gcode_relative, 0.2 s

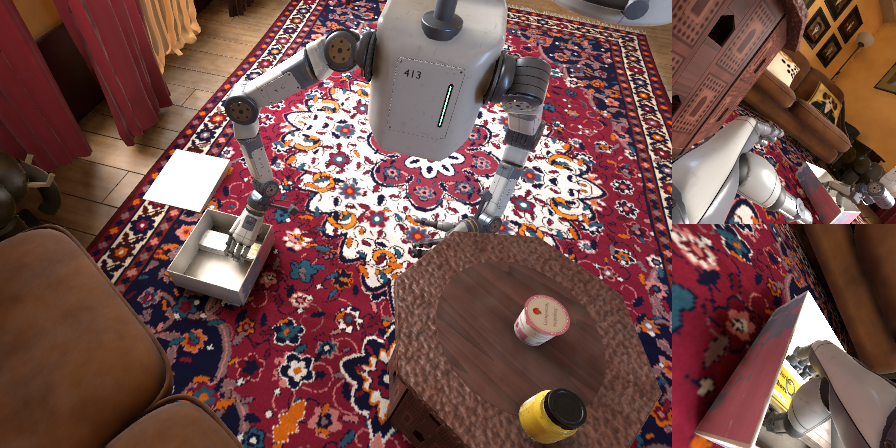R 253 -419 40, 2 -28 -96, 100 -1 3, 60, tips 16 10 125, 20 85 125, 4 85 125, -13 85 122, -27 82 109. L 161 68 205, 10 -99 -9, -97 -8 -23, 96, tips 15 12 123, 21 -106 124, 4 -106 125, -13 -107 122, -28 -104 102. Camera 843 16 1072, -59 -15 -79, -29 96 3

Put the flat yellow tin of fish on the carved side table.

T1 G91 G1 X1.5 Y-3.1 Z31.4 A0.0 B0.0 C0.0 S45.5
